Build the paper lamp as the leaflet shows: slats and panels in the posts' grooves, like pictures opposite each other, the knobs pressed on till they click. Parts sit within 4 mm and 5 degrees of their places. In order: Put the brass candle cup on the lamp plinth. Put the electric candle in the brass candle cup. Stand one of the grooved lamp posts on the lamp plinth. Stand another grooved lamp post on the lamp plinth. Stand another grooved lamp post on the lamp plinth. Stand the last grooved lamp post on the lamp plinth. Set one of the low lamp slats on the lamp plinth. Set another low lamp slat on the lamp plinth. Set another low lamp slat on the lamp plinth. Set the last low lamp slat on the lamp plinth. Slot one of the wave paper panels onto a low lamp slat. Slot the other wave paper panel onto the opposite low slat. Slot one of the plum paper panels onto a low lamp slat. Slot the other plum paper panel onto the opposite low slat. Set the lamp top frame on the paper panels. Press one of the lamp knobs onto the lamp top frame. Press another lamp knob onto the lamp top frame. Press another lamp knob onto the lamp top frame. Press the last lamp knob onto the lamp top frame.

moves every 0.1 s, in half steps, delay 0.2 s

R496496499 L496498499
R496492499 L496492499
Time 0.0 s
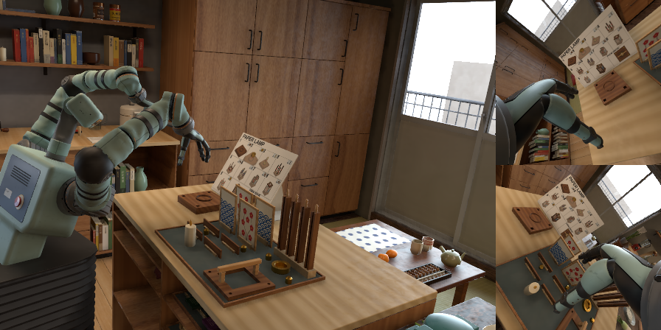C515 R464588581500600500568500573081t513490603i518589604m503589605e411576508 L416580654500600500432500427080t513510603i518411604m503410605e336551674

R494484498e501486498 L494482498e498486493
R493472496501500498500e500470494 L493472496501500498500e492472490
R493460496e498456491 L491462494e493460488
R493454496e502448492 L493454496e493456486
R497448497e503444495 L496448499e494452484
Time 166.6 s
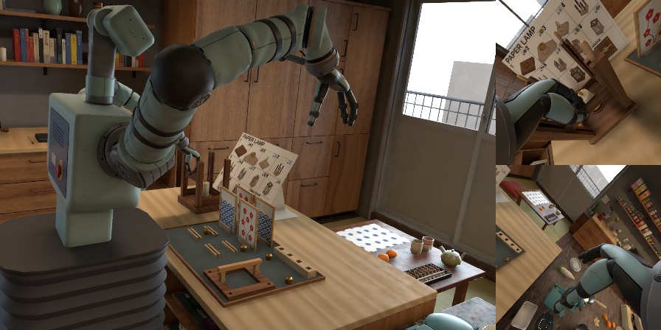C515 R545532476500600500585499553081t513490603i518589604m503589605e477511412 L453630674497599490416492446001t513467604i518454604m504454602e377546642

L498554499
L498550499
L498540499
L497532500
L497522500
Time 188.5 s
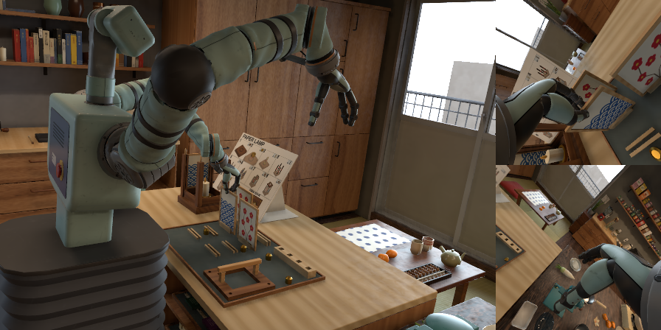C515 R545532476500600500585499553081t513490603i518589604m503589605e476511412 L493624621491598515415501447002t514467604i518453604m503452603e422542635

Lt500490497i500505498m501505498
hold
Lt500490496m500505497
L498496499t500489496
L498486499
L497470500
L497454500
L497440500499498502500
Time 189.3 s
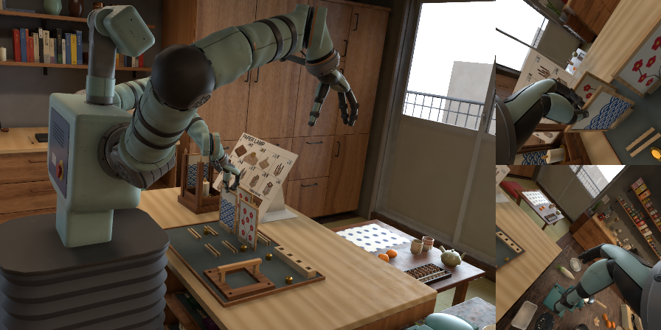C515 R545532476500600500585499553081t513490603i518589604m503589605e476511412 L493621621491598515415501447001t513466604i518453604m504453603e421540635

L495414504499486502500e487442490
L490396510497472500500e488430483
L486394519496460502500
L483400530496452502500
L482406537496448502500
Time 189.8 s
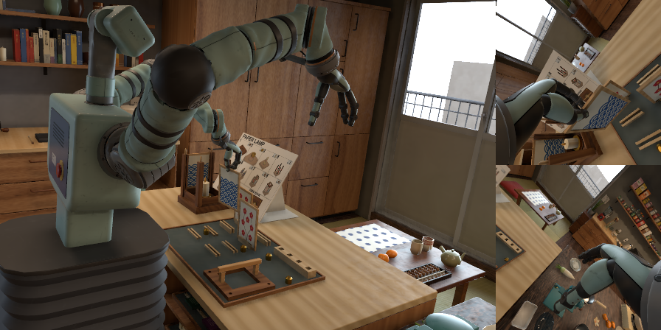C515 R545532476500600500585499553081t513490603i518589604m503589605e476511412 L492601622489599512424499435000t513466604i518453604m504454603e418528633

L483412542498446503500
L482418547498446503500
L483424550497446500500
L482430554497446500500
L481434556497446500500
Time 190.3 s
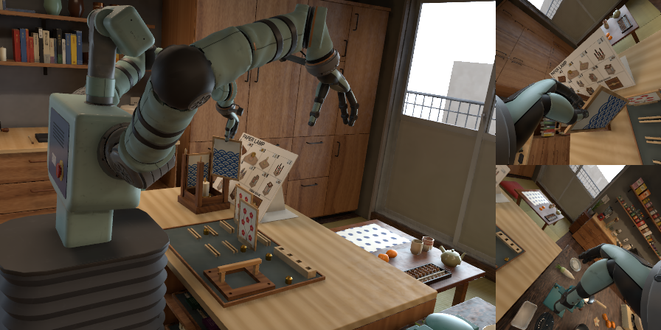C515 R545532476500600500585499553081t513490603i518589604m503589605e477511412 L487576634484599500468495405000t513466604i518453604m504454603e415513627

L480440560498446499500
L478448563498446499500
L475458566498448499500
L474470568500448500500
L471486568501448498500
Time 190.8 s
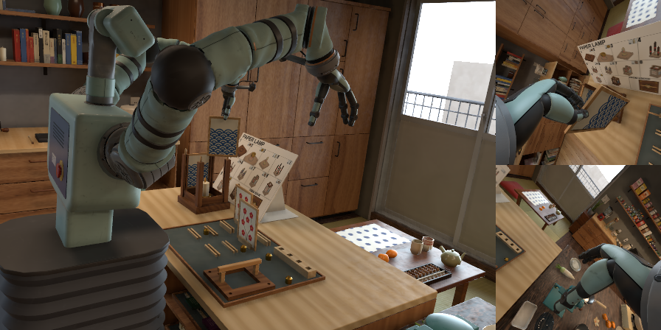C515 R545532476500600500585499553081t513490603i518589604m503589605e476511412 L484562649487599490513492401000t513466604i518453604m504454602e417508623

L470502567500452497500e523530510
L470514557501464498500e515534516
L474522545500478500500
L481522528500490500500
L489516512
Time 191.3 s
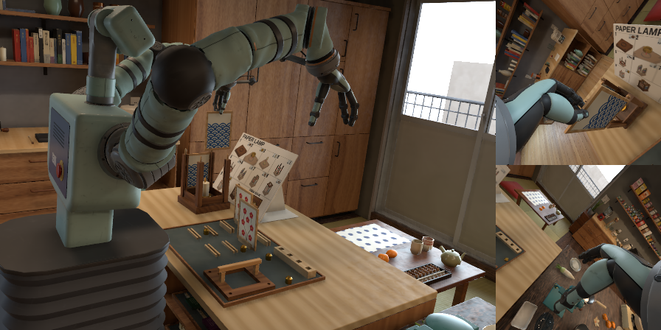C515 R545532476500600500585499553081t513490603i518589604m503589605e476511412 L477563667494599484553490416000t513466604i518453604m504454602e423515624

L493508502
L497504500
hold
hold
L497498498
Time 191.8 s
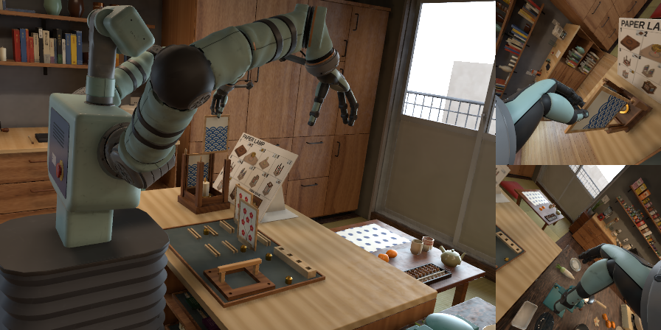C515 R545532476500600500585499553081t513490603i518589604m503589605e476511412 L476566669494599485554490416000t513466604i518453604m504454602e422516626

hold
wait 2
L497500500
L496506499
L496514499
L496518499
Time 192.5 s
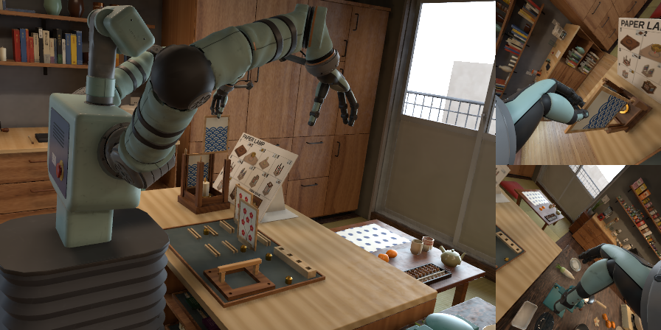C515 R545532476500600500585499553081t513490603i518589604m503589605e476511412 L476566669494599485554490416000t513466604i518453604m504454602e422516626

L497518500
L497516500
L497510498
hold
L497498500
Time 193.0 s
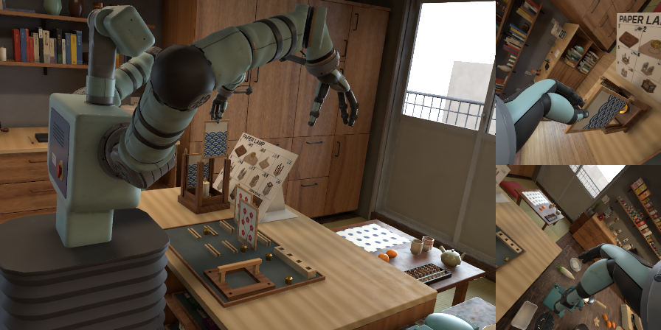C515 R545532476500600500585499553081t513490603i518589604m503589605e476511412 L476571669494599485554490416000t513466604i518453604m504454602e422518627

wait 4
L497498498
L497500498
L496504499
L496510499
L497512500
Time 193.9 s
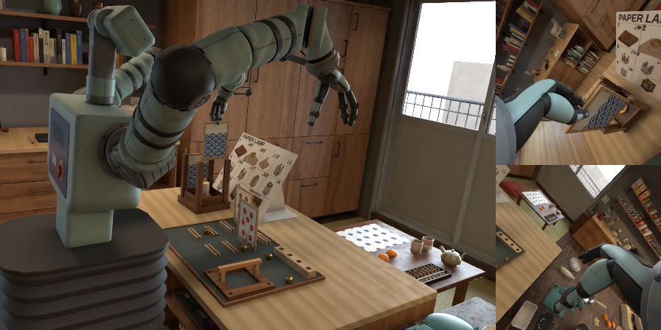C515 R545532476500600500585499553081t513490603i518589604m503589605e476511412 L476572669494599485554490416000t513466604i518453604m504454602e421518627

L498512499
L500520497
L500530500502500501500
L498542499
L498554499
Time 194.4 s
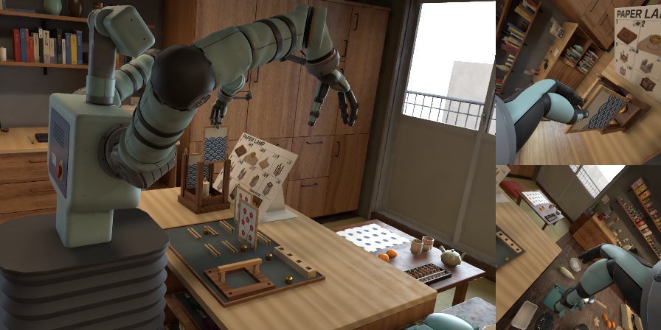C515 R545532476500600500585499553081t513490603i518589604m503589605e476511412 L476577669494599485554490416000t513466604i518453604m504454602e422520628

L497560500
L497560500
L497560498
L497560498
L497554500
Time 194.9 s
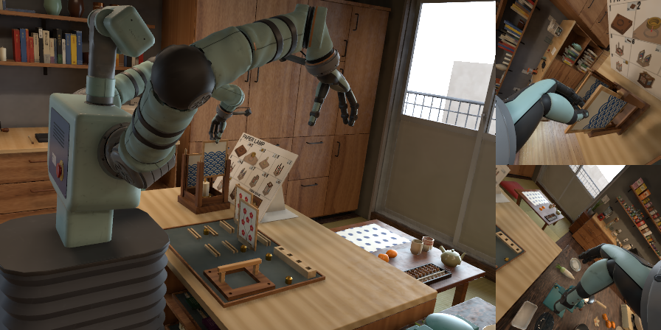C515 R545532476500600500585499553081t513490603i518589604m503589605e476511412 L476592669494599485554491416000t513466604i518453604m504454602e424526630

L497548500
L498540499
L498532499
L497522500
L496516499
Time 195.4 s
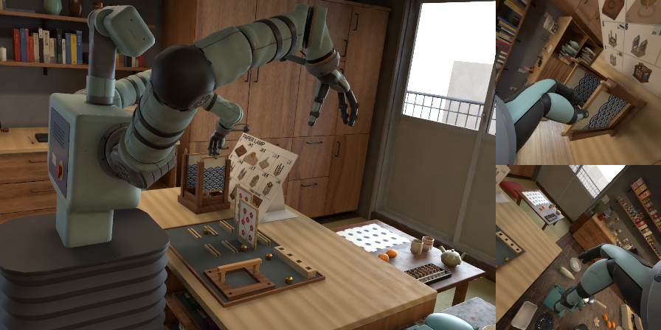C515 R545532476500600500585499553081t513490603i518589604m503589605e476511412 L476608669493599485554491416000t513466604i518453604m504454602e426535631

L497506498
hold
hold
hold
Lt500495498i500503499m500502499
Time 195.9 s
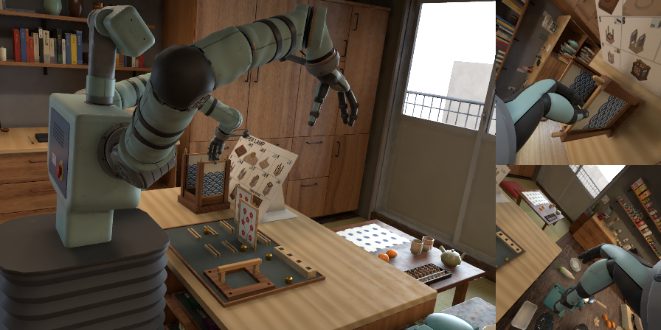C515 R545532476500600500585499553081t513490603i518589604m503589605e476511412 L476611669494599485554491416001t513467604i518453604m504454602e426536632

L497496500t501500500i500501500m500501500
Lt500501500i500499500m500499500
Lt500501500i500498500m500498500
L498496499t500502500i500497500m500497500
L498494499t500502500i500497500m500497500
L497484500t499507500i500495501m500494501
L498472499500502500500m500495502
L504458491500512500500m500497502
L513448482501524498500m500499501
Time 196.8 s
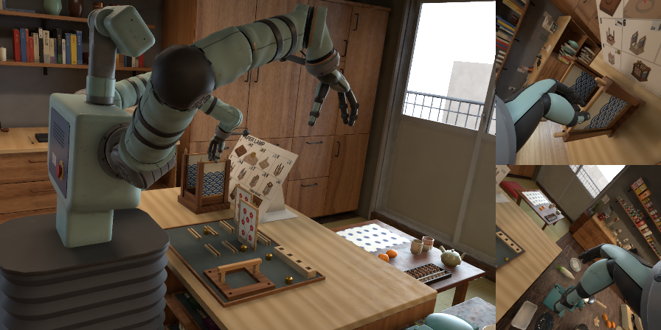C515 R545532476500600500585499553081t513490603i518589604m503589605e476511412 L476609669494599485554491416011t513472605i518448605m504448603e426535632

L522452474504538498500m500499501
L525462466505548496500
L529472462505552496500
L531480458504552495500
L534486455502552494500
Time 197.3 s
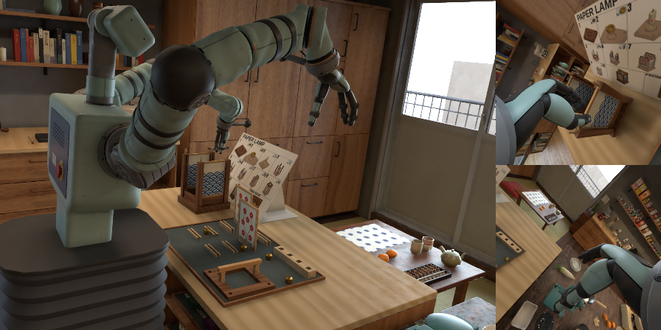C515 R545532476500600500585499553081t513490603i518589604m503589605e476511412 L481598663492599491524493403017t513475604i518446605m504446605e421527631

L534494451502552494500
L536500449504552495500
L537506448502552494500e499502502
L537512448502552494500
L538518446502552494500
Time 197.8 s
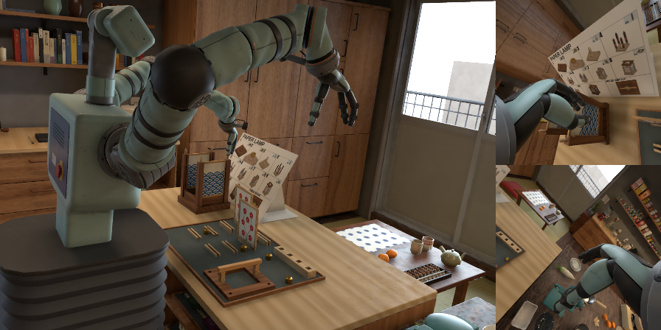C515 R545532476500600500585500553081t513490603i518589604m503589605e476511412 L491597649493600498473497404017t513475604i518446605m504445605e417526633

L538526446500552493500
L538534449500552493500
L535546454499552494500
L530556463499548494500
L520558477499534494500
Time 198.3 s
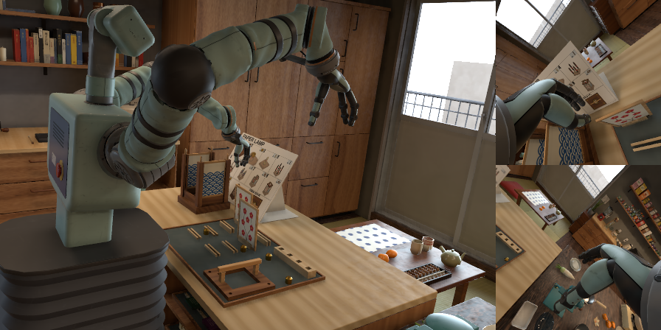C515 R545532476500600500585499553081t513490603i518589604m503589605e477511412 L502604634498600502430501428017t513475605i518446605m504445605e419530634

L508554489498520496500
L501540496498510496500
L498524499
L497512500
L497506500500500500500
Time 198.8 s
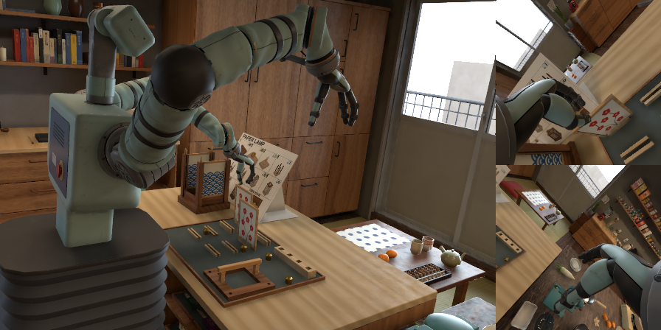C515 R545532476500600500585499553081t513490603i518589604m503589605e476511412 L506618629502600502415503447017t513476605i518446605m504445605e421541635

hold
hold
hold
L499508502498498503500
L499520502496498505500
L499520502
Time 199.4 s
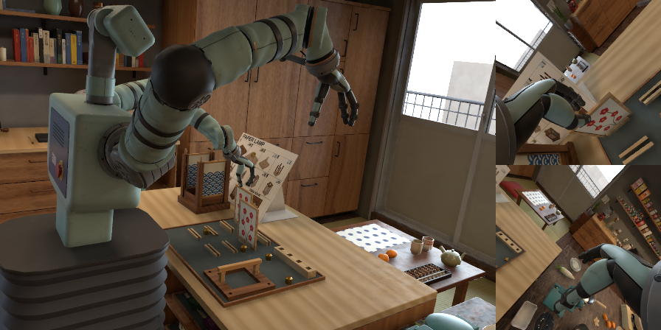C515 R545532476500600500585499553081t513490603i518589604m503589605e476511412 L507620630502600501415502447017t513475605i518446605m504445605e422543635

L497514500
L497506498
hold
hold
hold
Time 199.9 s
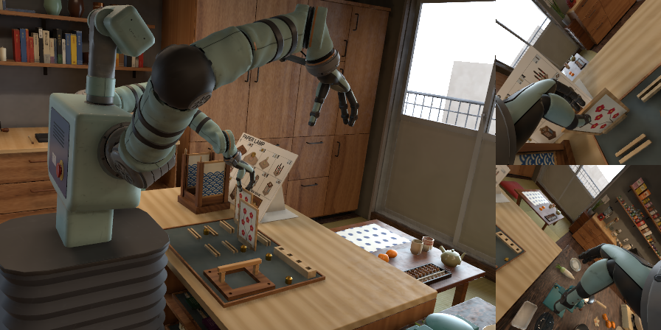C515 R545532476500600500585499553081t513490603i518589604m503589605e476511412 L507624630500600500416500446017t513476605i518446605m504445605e423545635

Lt500497500i500503500m500503500
Lt500495500m500505499
Li500504499m500505498
L497498500t500495500i500504499m500505498
Lt501494499i500504499m500505498
Lt501493499
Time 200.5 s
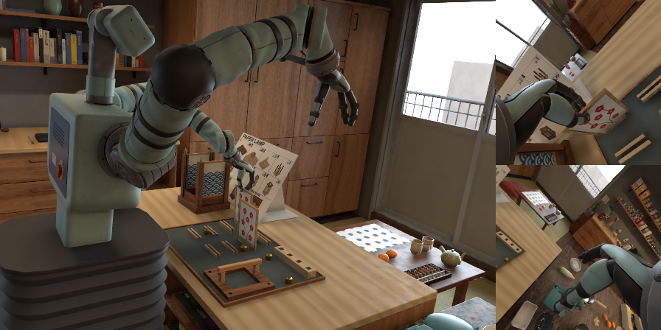C515 R545532476500600500585499553081t513490603i518589604m503589605e476511412 L507624630500600500416500446009t513471605i518449605m504450604e423545635

Lt501493498i500504499m500504498
Lt501492498m500504499
Lt501491497i499504499
hold
Lt500490497i499504499m500505498
Lt500490496i499505498m500505497
L497494500t500489496
L497484500e502484497
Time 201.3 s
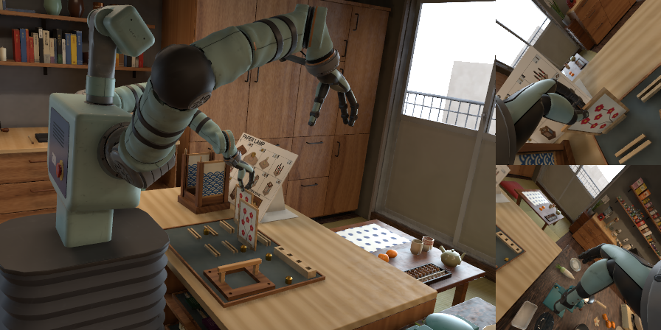C515 R545532476500600500585499553081t513490603i518589604m503589605e476511412 L507624630500600500416500446001t513467604i518453604m503453604e423545635

L497470500e500478497
L498454499
L497440500
L483418510
L468400519499500502500
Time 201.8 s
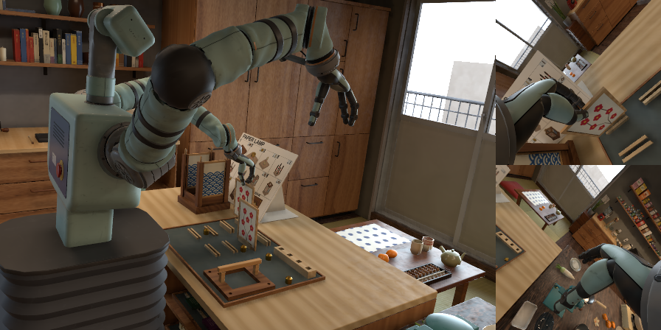C515 R545532476500600500585499553081t513490603i518589604m503589605e476511412 L507617630500600500416500446001t513466604i517453604m503454603e422541635

L456396532
L449400542498500503500
L447404548496500505500
L446406552496500505500
L442408557496500505500e438472496
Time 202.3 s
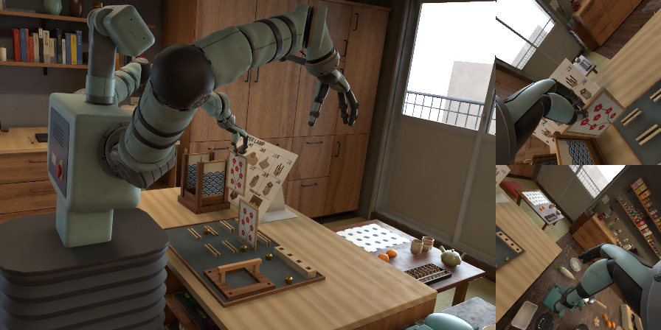C515 R545532476500600500585499553081t513490603i518589604m503589605e476511412 L496588639498600499416498446000t513466604i517453604m503454603e404526637

L438414559495500504500e441478496
L433422560496500502500e441488496
L424430561496500502500
L416446562495500504500
L414460561493498502500
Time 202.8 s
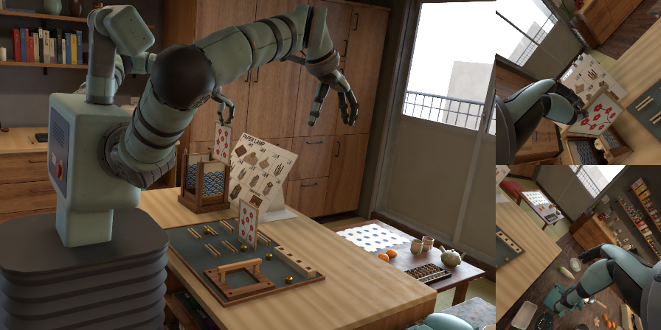C515 R545532476500600500585500553081t513490603i518589604m503589605e477511412 L481569654496600495416495447000t513466604i517453604m503454603e390522637

L418480553
L423494542
L436504532
L449510524
L468512513
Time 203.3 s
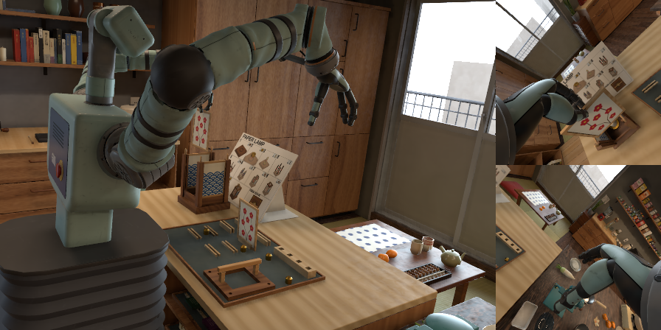C515 R545532476500600500585499553081t513490603i518589604m503589605e477511412 L460562669496600492416492446000t513466604i517453604m503454603e374524636

L484510505
L493506502
L498504499
hold
hold
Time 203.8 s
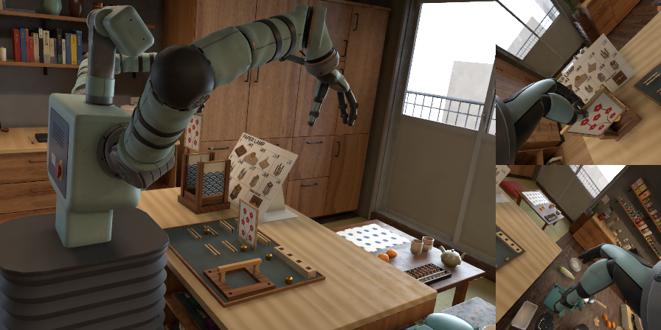C515 R545532476500600500585499553081t513490603i518589604m503589605e477511412 L454566673495600492416491446000t513466604i517453604m503454603e369527635

hold
hold
hold
L498496496
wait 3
L500498497501504498500
L500500497504506495500
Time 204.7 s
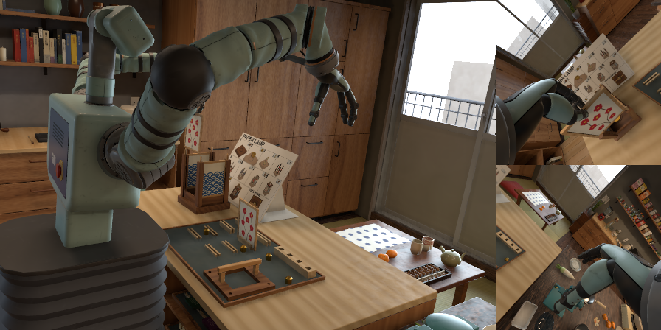C515 R545532476500600500585499553081t513490603i518589604m503589605e477511412 L454566672495600492416491446000t513466604i517453604m503454603e369527635

L497502498503506492500
L497502498502506494500
L497510498
L498518499
L498520499
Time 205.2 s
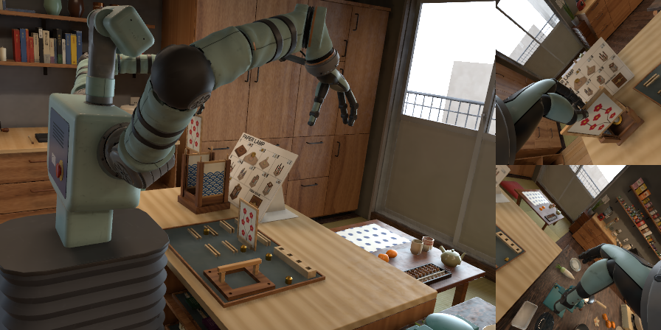C515 R545532476500600500585499553081t513490603i518589604m503589605e477511412 L454567672499600494413496450000t513466604i517453604m503454603e367527635

L500516497
L498510499
L498502499
hold
hold
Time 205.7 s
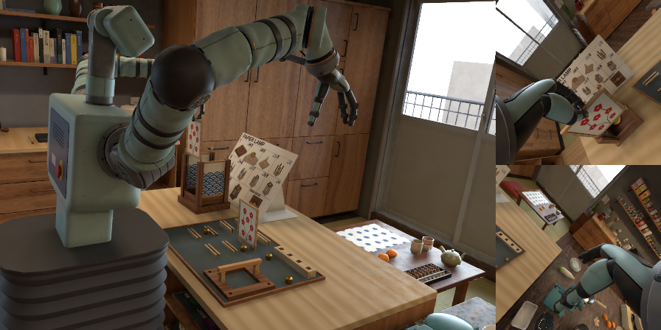C515 R545532476500600500585499553081t513490603i518589604m503589605e477511412 L454572672499600494413496450000t513466604i517453604m503454603e366528635

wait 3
L498498499
L498500499
L498504499
L498508499
L498512499
L497514498
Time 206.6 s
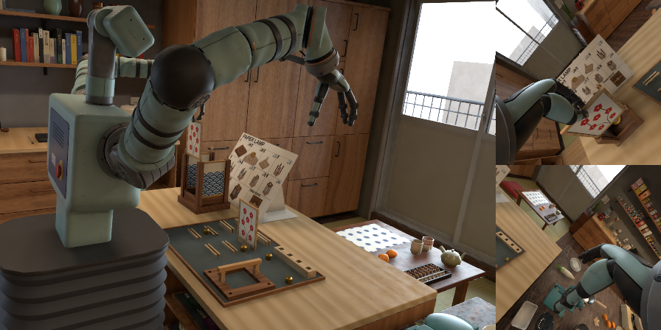C515 R545532476500600500585499553081t513490603i518589604m503589605e477511412 L454573672499600494413496450000t513466604i517453604m503454603e366528635

L497520498
L498528496503500500500
L500542497
L498554499
L498560499
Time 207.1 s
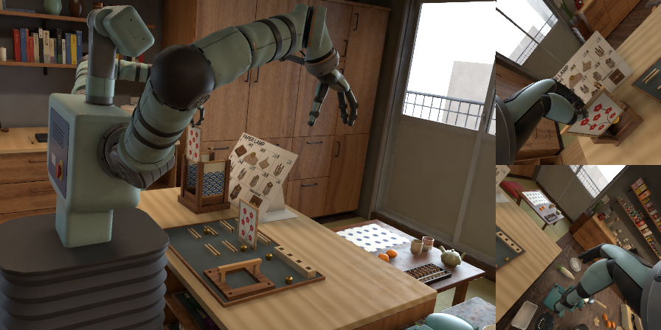C515 R545532476500600500585499553081t513490603i518589604m503589605e477511412 L454579672499600495413496450000t513466604i517453604m503454603e366530636

L498560499e511504506
L497560498
L497558498
L497556498
L498548499
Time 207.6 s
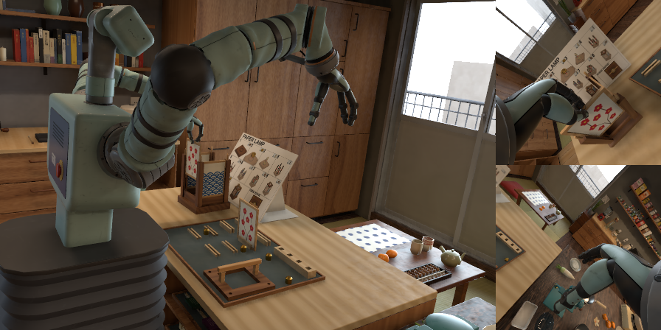C515 R545532476500600500585499553081t513490603i518589604m503589605e477511412 L454597672499600495413496450000t513466604i517453604m503454603e369532637

L498540499
L498532499
L498522499
L498514499
hold
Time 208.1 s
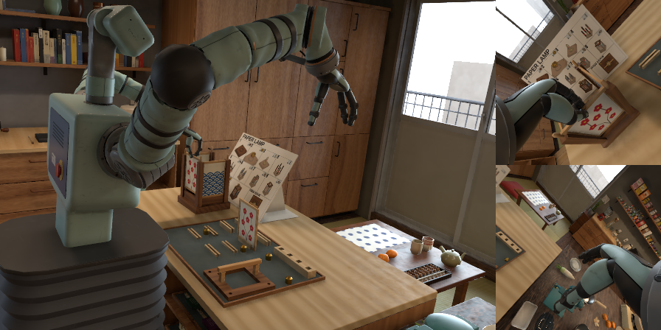C515 R545532476500600500585499553081t513490603i518589604m503589605e477511412 L454609672499600495413496450000t513466604i517453604m503454603e371535639

hold
L498498499
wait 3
Lt500495498i500503499m500502499
L498496499t501500500i500501500m500501500
Lt500501500i500499500m500499500
L498496499t500501500i500498500m500498500
Lt500502500i500497500m500497500
L500494497t500502500i500497500m500497500
L500484497t500507500i500495500m500494501
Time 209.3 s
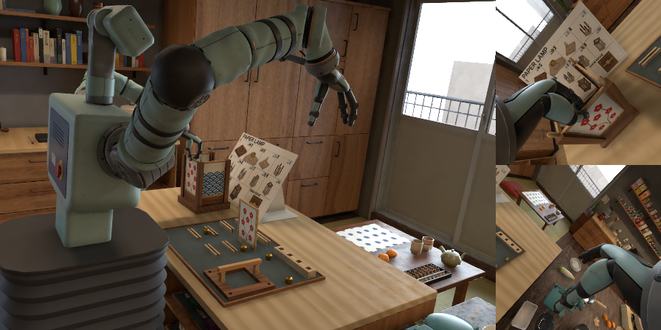C515 R545532476500600500585499553081t513490603i518589604m503589605e477511412 L454611672499600495413497450003t513468604i517452604m503453603e372535639

L500474497i500496501m500495502
L508464486i501497501
L520458473
L540456457m501499501
L556456439503500500500
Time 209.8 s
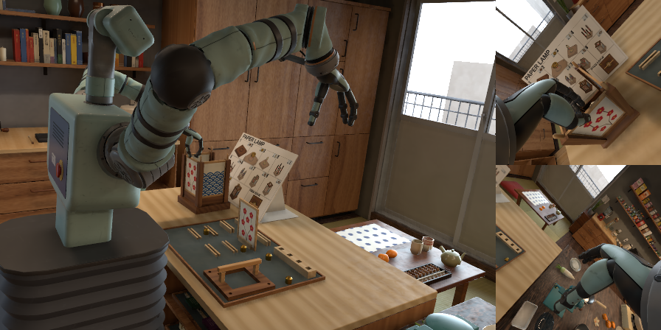C515 R545532476500600500585499553081t513490603i518589604m503589605e477511412 L455606671499600495413497450016t513475604i517446605m503447605e371534638

L566464425e542480504
L572474417504498501500
L575486414504498501500
L572496414503500500500
L570506413503500500500
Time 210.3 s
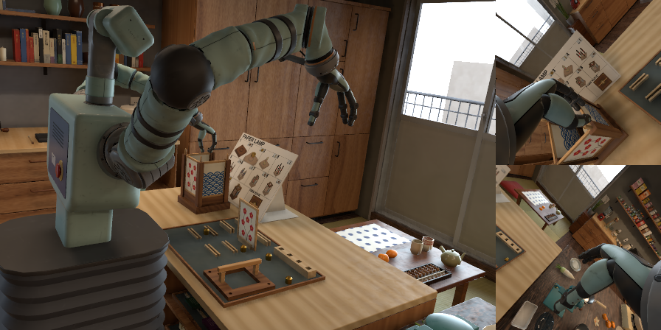C515 R545532476500600500585500553081t513490603i518589604m503589605e477511412 L472597651499600498414498449017t513475604i518446605m504445605e384529639

L569512412504498498500
L567516410502498497500
L564520411e596500485
L562524411500498497500
L560526410501498496500
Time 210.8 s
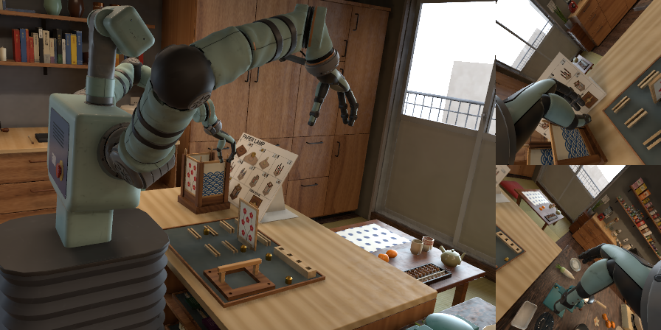C515 R545532476500600500585499553081t513490603i518589604m503589605e477511412 L489600629499600501414500448017t513475604i518446605m504445605e403529638

L556530412
L549530414500498497500
L541532426
L531532438500500497500e564522465
L520532453
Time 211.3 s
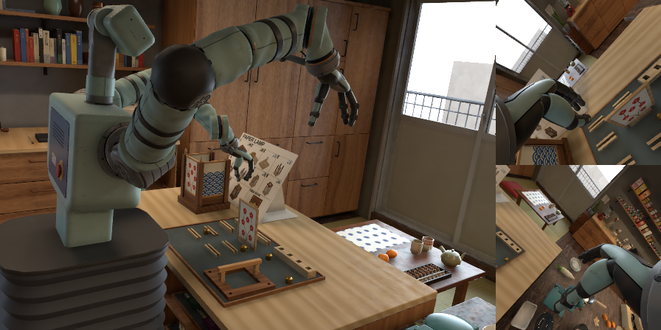C515 R545532476500600500585499553081t513490603i518589604m503589605e476511412 L506609602501600501415502447017t513475604i518446605m504445605e432534627

L511532468
L504528485
L500520497
L496510499
L497504500
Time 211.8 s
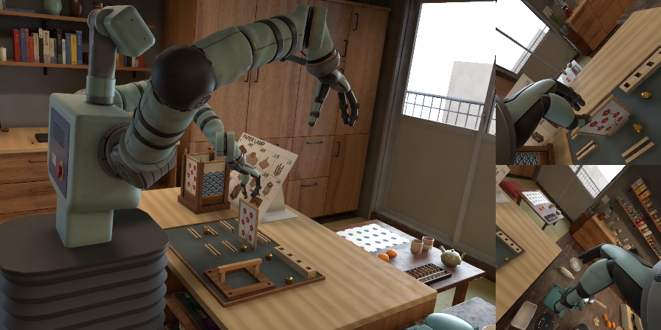C515 R545532476500600500585499553081t513490603i518589604m503589605e476511412 L511618592502600501415502447017t513475604i518446605m504445605e440540622

L497500500
hold
hold
hold
hold
hold
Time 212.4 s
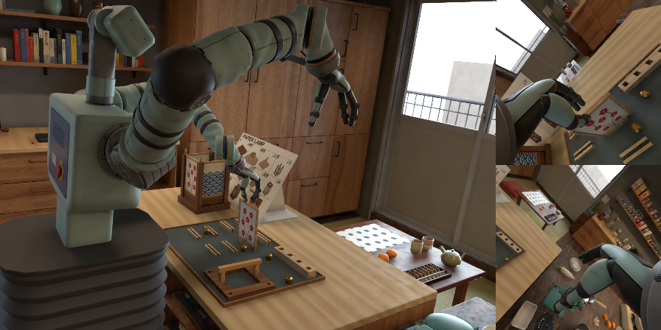C515 R545532476500600500585499553081t513490603i518589604m503589605e476511412 L511619592502600501415502447017t513475604i518446605m504445605e440540622

L495498504
hold
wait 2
L500508500499500502500
L500518500498500503500
L499518502
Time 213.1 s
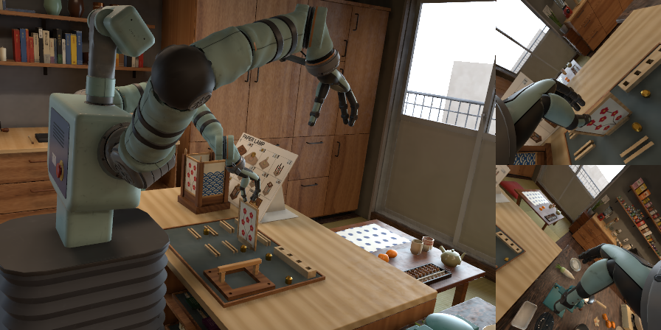C515 R545532476500600500585499553081t513490603i518589604m503589605e476511412 L511620592502600501415502447017t513475604i518446605m504445605e440540623

L497514500
hold
hold
hold
Lt500496500i500504499m500505498
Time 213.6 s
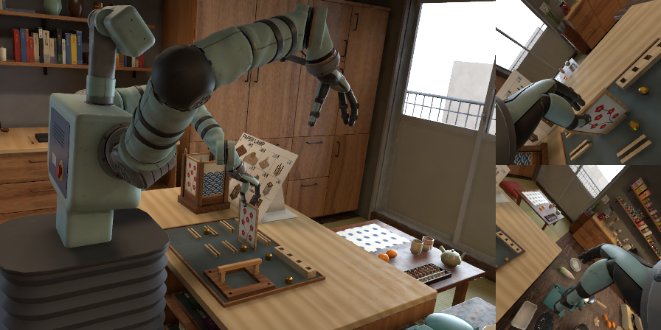C515 R545532476500600500585499553081t513490603i518589604m503589605e476511412 L511624592500600500415500447017t513475604i518446605m504445605e441543622

hold
Lt500496500m500505498
Lt500495500i500503500m500504499
L497498500t500494499i500503499m500504499
Lt501494499i500503499m500504499
Lt501493499i500504499m500504499
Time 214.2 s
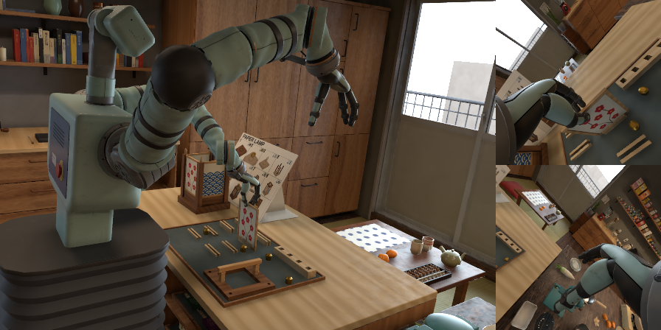C515 R545532476500600500585499553081t513490603i518589604m503589605e476511412 L511624592500600500415500447008t513471604i518450605m504451603e441543622

hold
Lt500493498m500504498
Lt500490497i500503500m500505498
hold
Lt500489496m500505497
L497496500i499506498
L497482500
L497466500
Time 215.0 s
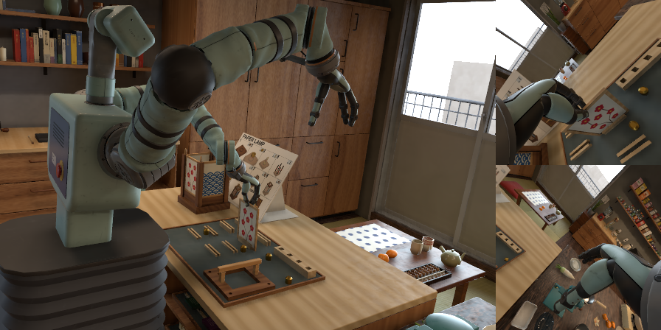C515 R545532476500600500585499553081t513490603i518589604m503589605e476511412 L511624592500600500415500447001t513466604i518453605m503453603e441543622

L497454500
L496444505
Re500500500 L489434524i500505498e473454510
L482428547
L476424569
